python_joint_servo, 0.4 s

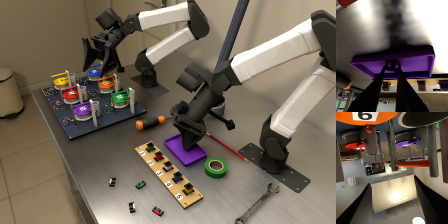R joints -41 -56 159 22 34 -34, 286 -327 109, 89 33 -32, -37 93 -6, 75. L joints 61 -19 146 24 107 22, 208 98 13, 48 -27 -84, 55 83 5, 24. Camera 635 533 556, -52 -63 -57, -78 63 1
right.servo_j([-0.716, -0.969, 2.768, 0.384, 0.587, -0.591])
right.gripper.move(0.075)
left.servo_j([1.070, -0.329, 2.550, 0.412, 1.864, 0.392])
left.gripper.move(0.024)

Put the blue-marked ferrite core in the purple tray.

left.servo_j([1.069, -0.329, 2.552, 0.410, 1.864, 0.391])
left.gripper.move(0.040)
